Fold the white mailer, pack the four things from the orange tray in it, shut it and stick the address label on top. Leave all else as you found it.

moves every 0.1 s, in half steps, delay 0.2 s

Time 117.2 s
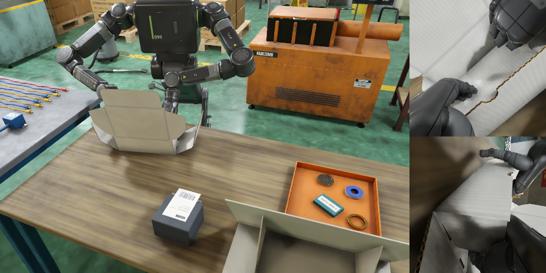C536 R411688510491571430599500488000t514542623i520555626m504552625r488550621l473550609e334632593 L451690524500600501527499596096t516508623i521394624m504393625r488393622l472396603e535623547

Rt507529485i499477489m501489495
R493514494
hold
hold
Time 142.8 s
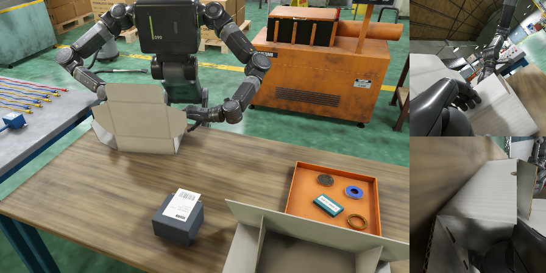C536 R410689510491571431599500487000t515541623i521554625m505551624r488549621l473549609e334632593 L469672510439579509578562488053t515488624i521419626m504420625r488417622l473417609e553635565

Rm500491495l502500500 L470504506498500486500m500498501
L474504504498500484500
Rm500492496l499500500 L479508502496500480500
L486510502497500476500
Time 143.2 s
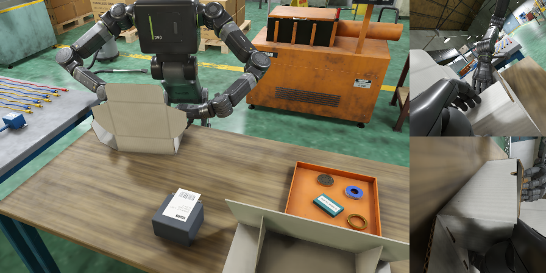C536 R410689510491572431599500487000t515541623i521554625m504551624r488549621l474549609e334632593 L463673512448585508584552487054t515488624i521419626m504418626r488417622l473417609e552633562

Rm501493497l499500500 L492512501496500474500m499500500e498470479
L494510500495500476500
L497508499497500486500t500499500
hold
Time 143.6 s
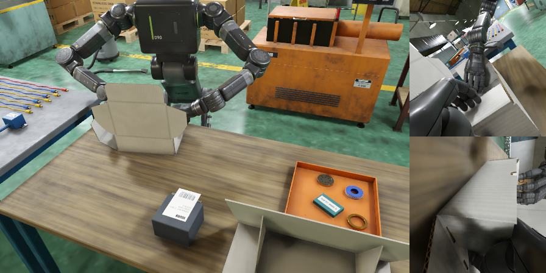C536 R410689510491572431599500487000t515541623i521554625m504551625r488549621l473549609e334632593 L462675512464593505592536486055t515488624i521419626m504418626r488417622l473417609e552628559

Lm500501500
hold
L499500498499500498500t500497500r500503500l500502500
L499504498495498493500t500495500m501500500r500505500l500504500
L498508496487496490500t500499500r500505500l500505500
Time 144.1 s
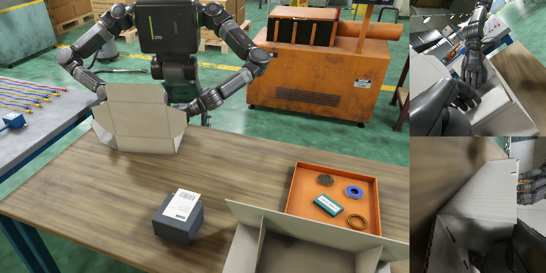C536 R410689510491572431599500487000t515541623i521554625m504551625r488549621l473549609e334632593 L462676512466594505593534486054t515488624i521419626m503418626r488418622l473417609e551627558

L498512494483496490500t500494499i500504499m500503499r500504500l500503500
L500516494481496490500
L500516494481496490500t500494500i500505500m500503500l500501500
L499514492480496493500t499495500i499505500m500502500r500502500l500502500
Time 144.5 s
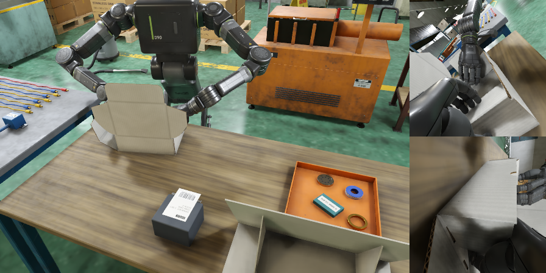C536 R410689510491572431599500487000t515541623i521554625m504551625r488549621l473549609e334632593 L462678510473596493595526485049t516484624i521420625m504420625r488424622l473422609e553626558

L499514492483496494500t499495500i499505500m500502500r500502500l500502500
L501514493483496496500t499495500i500505500m500503500r500503500l500503500
L502514495484496498500t500495499r500503500
L504514494486496497500t500494499i500504500m500503500r500503500l500503500
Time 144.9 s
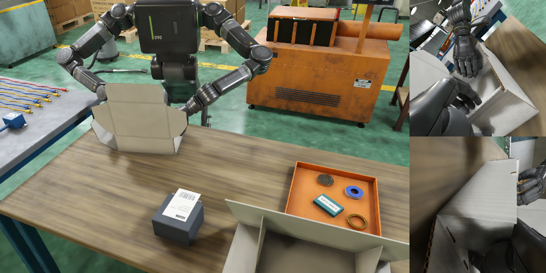C536 R410689510491572431599500487000t515541623i521554625m504551625r488549621l473549609e334632593 L462681509478595480597519485042t515481624i521424625m504422625r488426622l473424609e554625559

L504512494487498499500t500493499i500505500m500503500r500503500l500503500
L501512493486498502500t500493499i500506499m500503499
L501512493486498503500t500493499i500506499m500503500r500502500l500502500
L502512495486498503500t500492499i499506499m500504500r500502500l500502500
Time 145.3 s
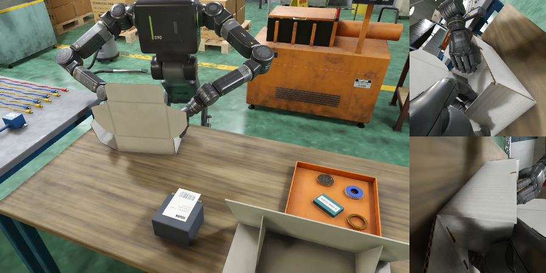C536 R410689510491572431599500487000t515541623i521554625m504551625r488549621l473549609e334632593 L463683507479593470597517485033t515476623i521428625m504426625r488430622l473428609e556626561

L504512494489498505500t500491498i499506499r500502500l500502500
L506512493491498504500t500490498i499507499m500503499r500502500l500502500
R497508499 L505514491493498505500t501490498i500508499m500503499r500503500l500503500
R497504499 L504516494495498504500t502490498i500510498m500504499
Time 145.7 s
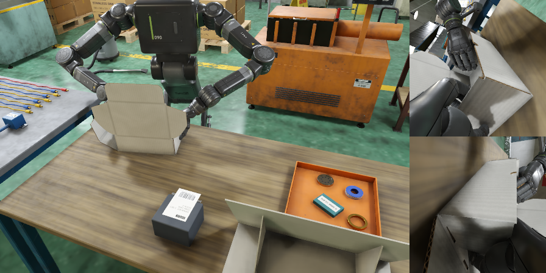C536 R410689510491571431599500487000t515541623i521554625m504551625r488549621l473549609e334632593 L464685506477589461597519485026t515471623i521430625m504430625r488432622l472430609e558628564

R499502498 L504516494t502490498i500511498r500504499
R499500498 L502518495t502489498i499511498m500504500r500504499l500501500
L502520495t502488497m500504500r500504499l500502500
R499500498 L503520497t503487497i499510498m500504500e496504500
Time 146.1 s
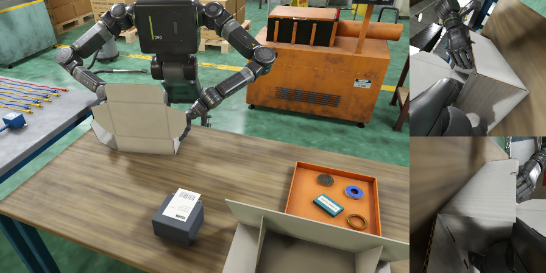C536 R410689510491572431599500487000t516541623i521554625m504551625r488549621l473549609e334632593 L465687506475588459597520485018t514468622i521434624m504433624r488434622l472432609e558629565

L503520497t503486496i500510498m500504499r500504499l500503500e496504500
L501520497t504486496i500510498m500505499e496506500
Lt504486495i500510497m500505498r500505499
L500516500t504483494m500503499r500502499l500502500
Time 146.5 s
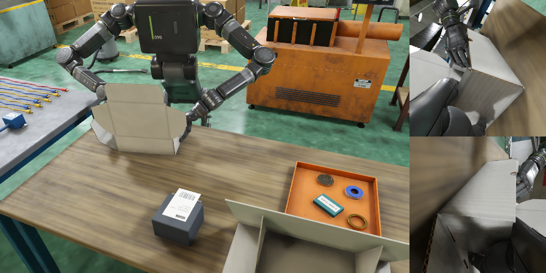C536 R410689510491572431599500487000t516541623i521554625m504551625r488549621l473549609e334632593 L466688505475588459597521485011t514464622i521439624m504437624r488436621l472435609e558629565

Lt504483494m500503499r500502500
Lt504482493i500508497l501503499
Lt504482493i500509497r500503499
Lt504481492m501504499r501504499
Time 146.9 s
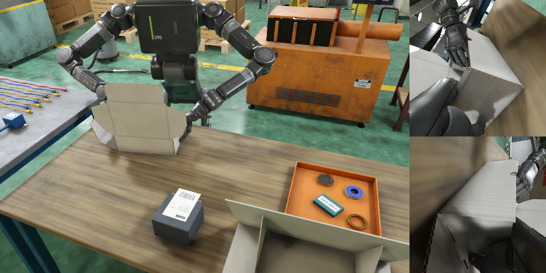C536 R410689510491572431599500487000t516541623i521554625m504551625r488549621l473549609e334632593 L466688505475588459597520485008t514462621i521440624m504438623r487437621l472435609e558629565

Lt504480492i499510497l500502500
hold
L498516501t505479491i499510496
L500520500t505478490i500510496r500504499l500503499
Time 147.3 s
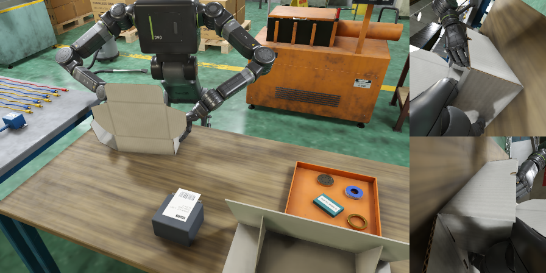C536 R410689510491572431599500487000t516541623i521554625m504551625r488549621l473549609e334632593 L466688505476588459597520485006t514461621i520441624m505439623r488438621l472435609e558629565

L500522500t505478490i500510496m500504499
L498524501t505478490i500511496
Rm500492496 L498526501t505477489m500504498l501502500
L498530501
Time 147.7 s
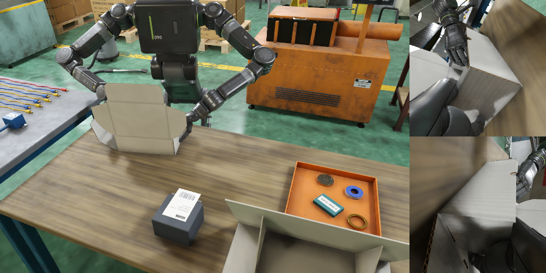C536 R410689510491572431599500487000t516541623i521554625m504551625r488549621l473549609e334632593 L466688505475588458597520485003t513460620i521442623m505440623r488438621l472435609e558629566

L498532501
Rt503527487m501494497 L498534501
L498536501
hold
hold
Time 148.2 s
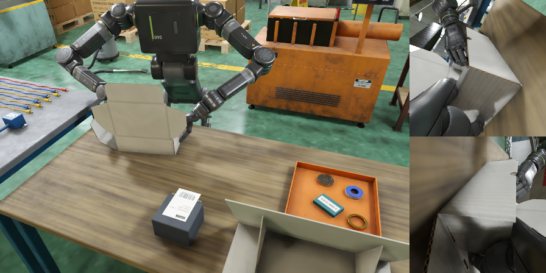C536 R410689510491572431599500487000t515541623i521554625m503551625r488549621l473549609e334632593 L466689505475588458597521486003t513459620i521442623m505440623r488438621l473434609e558630566

L500538500t505480491i499510496m500503499
L503540501t504485495i499507498m500501500r500503499
L504540500t504489496i500505498r500502499l500502500
L504540498502502499500t504491497i500503499m499500500
Ri498474485m501493496l502499500 Lt504493498i500503499r500502500
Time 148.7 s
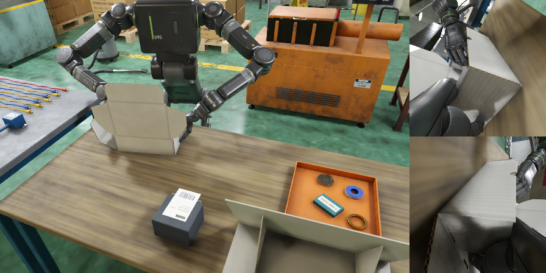C536 R410689510491572431599500487000t515541623i521554625m503551625r488549621l473549609e334632593 L466689505475588459597521486004t513460620i520442623m504439623r488438621l473434609e558630566

Lt503495499i500502499m500499500r500501500
Lt503495499
Lt503495499i500501500r500502500
L504536500t503496499
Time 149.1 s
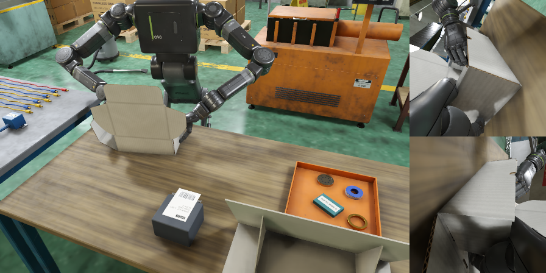C536 R410688510491571431599500487000t515541623i521554625m503551625r488549621l474549609e334632593 L466689505475588460597521486006t513461621i521441623m504438623r487437621l473434610e558630566

Lt503494499i500502500m500501500
Rl500499499 L504534500t502496499
L504530500t501498500i500501500m500500501r500501500l500501500
L504524500t500501500i500499500m500499500r500499500l500499500
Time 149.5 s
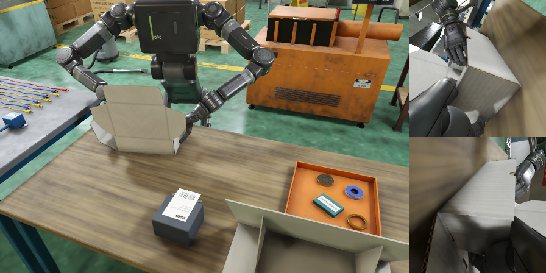C536 R410688510491571431599500487000t515541623i521554625m503551625r488549621l474549609e334632593 L466689505475588460597521486006t513462621i521442624m504439623r487438622l473435610e558630566

L504520500t500501500i500498500m500498500r500498500l500498500
L504514498t500502500i500497500m500497500r500497500l500497500
L504508498t500502500i500497500m500497500r500497500
L504504498m500499500
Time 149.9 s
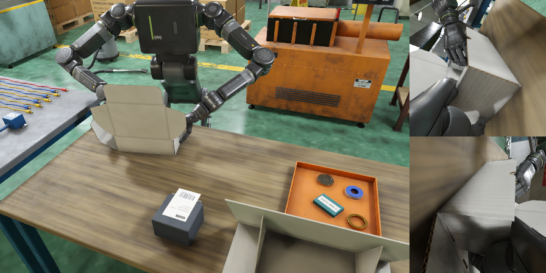C536 R410689510491572431599500487000t515541623i521554625m503551625r488549621l473549609e333632593 L466689505475588460597521486010t513463622i521439624m504437624r487436622l473433610e558630566

Rm501493497l499500500 L504498498t501505501i500497500m500499500r500496500l500496500
L504494498t502507502i500496501m500498501l500497500
Lt502507502i500496501m500497501
Lt501505501i500497501
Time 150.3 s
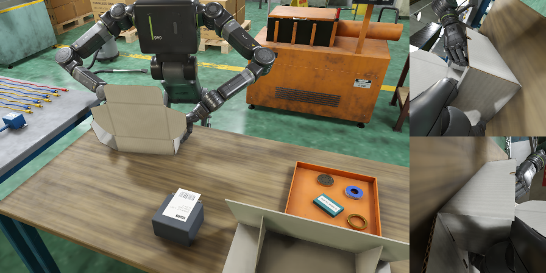C536 R410689510491572431599500487000t515541623i521554625m503551625r488549621l472549609e333632593 L467689505476588460597520485020t514470623i521435624m504434624r487431622l473429610e559630566

Lt501504501i500498501
L499498503m500499501
hold
hold
hold
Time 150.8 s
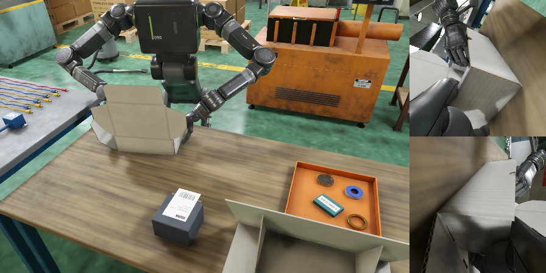C536 R410689510491572431599500487000t515541623i521554625m503551625r488549621l472549609e333632593 L467688505475588460597520485028t515475624i521432625m504432626r487431622l473429610e559630566

hold
L501498502
L502498504
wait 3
L498496501t500495500i500505500m500506500r500506500l500505500
hold
L501496502t500495500i500506500m500506500r500506500l500505500
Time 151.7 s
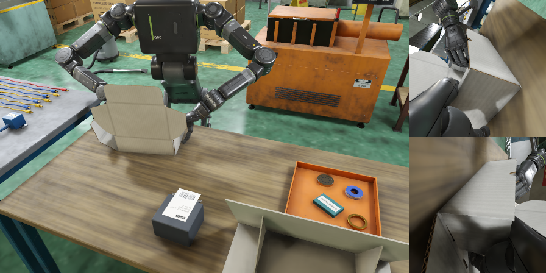C536 R410689510491572431599500487000t515541623i521554625m503551625r488549621l472549609e333632593 L467688505475588460597521485027t515475624i521432625m504432626r487431622l473429610e559629566

Lt500496500i500506500m500506500r500506500l500506500
Lt500496500i500506500m500506500r500506500l500506500
Rt503527487l501499500 L500498500t500496500i500506500m500506500r500501499l500501499
Lt500496500i500506500m500501499
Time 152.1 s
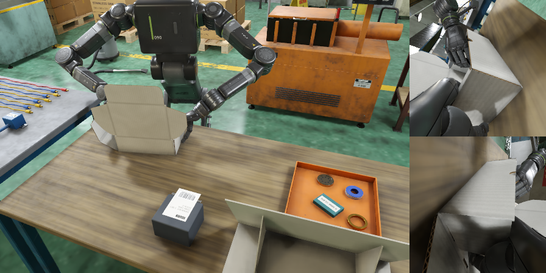C536 R410689510491572431599500487000t515541623i521554625m503551625r488550621l472549609e334632593 L467688505475588460597521485013t515468624i521440626m504440626r487438622l472436610e559629566

Lt500496500i500506500
Lt500494498i500504498m500504498r500501500
Lt502481492i499511494m500509497
L500504500t504469485i499518491m501512496r501504499l500501500
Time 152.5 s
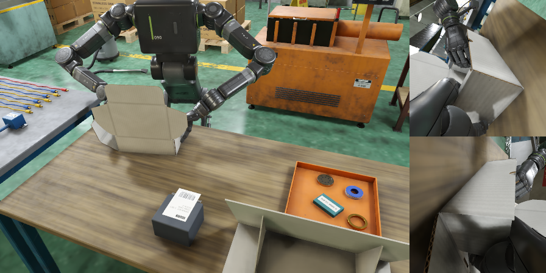C536 R410689510491572431599500488000t515541623i521554625m503551625r488550621l472549609e334632593 L467688505475588460597520485007t515465625i521444627m504441625r487439621l473436609e559629566

L500506500t505466482i499520490m501512494r501505498
L501508502t504467483
L501510502l500501500
L500510500i500520491m500512495
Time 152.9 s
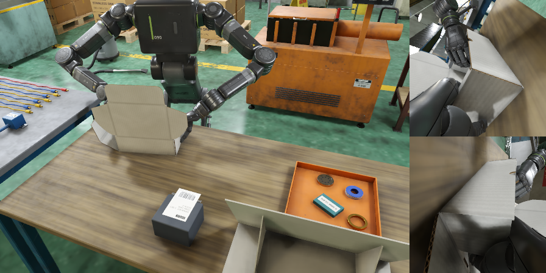C536 R410689510491572431599500488000t515541623i521554625m503551625r488550621l472549609e334632593 L467688505475588459597521485003t515463623i521445625m505443625r488440621l473436609e559630566

Lt506468484
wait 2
L502512499
L502516499
L502518499
L502520499
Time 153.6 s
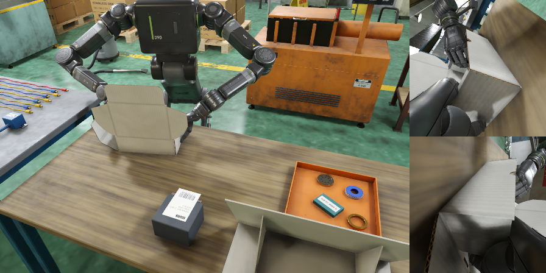C536 R410689510491572431599500487000t515541623i521553625m503551625r488550621l472549609e334632593 L467688506475588459597521484003t514462623i518445625m503443625r488440621l472436609e559630567

L501524497
L501526497
L501530497
L501532497
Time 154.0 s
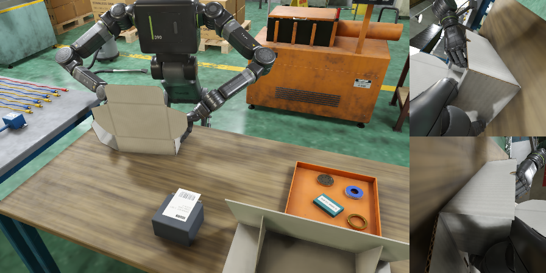C536 R410689510491572431599500487000t515541623i521553625m503551625r488550622l472549609e334632593 L467689506474587459597521484003t513462623i518445625m503443626r488440621l472436609e559630567

L501536497
L501538497
hold
L501538497
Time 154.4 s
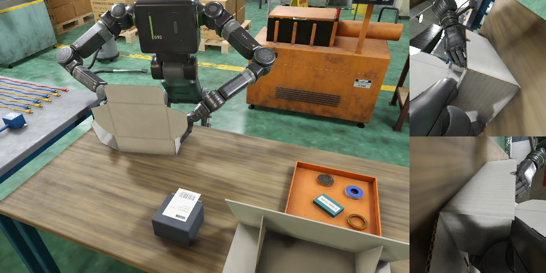C536 R410689510491572431599500487000t514541623i521553625m503551625r488550622l472549609e334632593 L467689506474587458596521484003t513462623i518445625m503443626r488440621l472436609e559631567

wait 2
L504540498t506474488i502517493m501510496r500503499
L506542498t505478490i502515494m501509496r500502499
Lt505481493i502513495m501508497
Rt504527487m502492496l500498499 L506542498t504484494i500512496m501508497r500502500
Lt504485495i500511496m501507497r500501500l500501500
